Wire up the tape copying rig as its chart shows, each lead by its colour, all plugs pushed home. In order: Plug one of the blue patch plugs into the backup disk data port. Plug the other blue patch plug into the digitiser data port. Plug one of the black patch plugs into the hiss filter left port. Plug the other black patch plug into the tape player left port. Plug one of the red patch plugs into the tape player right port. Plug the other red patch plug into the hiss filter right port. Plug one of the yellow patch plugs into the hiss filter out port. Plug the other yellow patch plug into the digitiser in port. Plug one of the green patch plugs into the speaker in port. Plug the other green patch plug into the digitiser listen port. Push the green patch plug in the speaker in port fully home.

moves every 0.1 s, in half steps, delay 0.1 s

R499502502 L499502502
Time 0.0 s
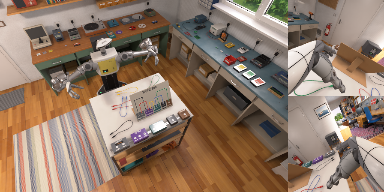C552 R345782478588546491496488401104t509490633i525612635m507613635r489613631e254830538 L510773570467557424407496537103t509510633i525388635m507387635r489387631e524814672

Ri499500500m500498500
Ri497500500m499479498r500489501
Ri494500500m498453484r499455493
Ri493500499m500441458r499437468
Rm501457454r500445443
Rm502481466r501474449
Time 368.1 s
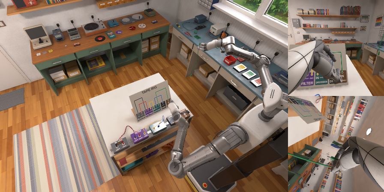C552 R616708546441536572422498437000t519544622i518567624m507549568r489547560e741723505 L562788446530571564561537430014t516471622i517427624m507453580r489456571e550781310

hold
hold
hold
hold
hold
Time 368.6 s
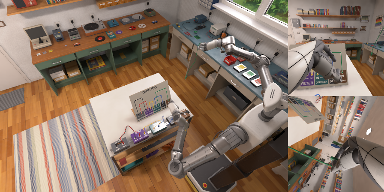C552 R616708546441536572422498437000t519544622i518567624m507549568r489547560e741723505 L562788446530571564561537430014t516471622i517427624m507453580r489456571e550781310

hold
hold
hold
Rt501506497i501494497
R501498498
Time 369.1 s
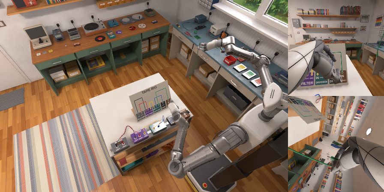C552 R616708546441536572422498437000t519544622i518567624m507549568r489547560e741723505 L562788446530571564561537430014t516471622i517427624m507453580r489456571e550781310

R492502492500502500500 L500500494501500506500
R478510485500504500500 L499504486501502514500
R457518478502506500500 L496510474502504524500
R441524471502508500500 L492514467502504532500
R434528467502508500500 L491518465500504535500
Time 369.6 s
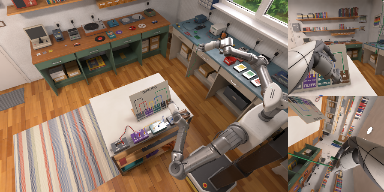C552 R609711543443536574420498440000t519545622i518567624m507549568r489547560e734726506 L561789443522573564555545430014t516471622i517427624m507453580r489456571e553782305

R434530467502510501500 L491518465501504537500
R436532468502510501500 L494518467501502537500
R438534466502510500500t501507497i501493497 L494518467499502537500
R438536468502510500500t501508496i501491496 L494516467499502537500
R438538468502510501500t501507497i501493497 L493516465499502537500
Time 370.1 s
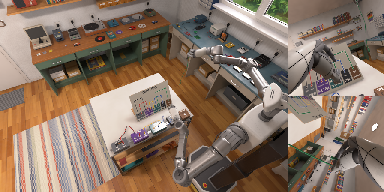C552 R593719536449535579416499446000t519545622i518567624m507549568r489547560e720733506 L558794435501577564537559428014t516471622i517427624m507453580r489456571e558783298

R440540468502510501500t501506498i501494498 L494518467499502535500
R442540467502510500500t501507497i501492497 L494518467497502536500
R452534473502508500500t501509496i502490496 L494518467497500538500
R466524480500506502500t501508496i502491496 L494518467497500538500
R483514488500504502500t501507497i501492497 L494520468497500536500e535516477
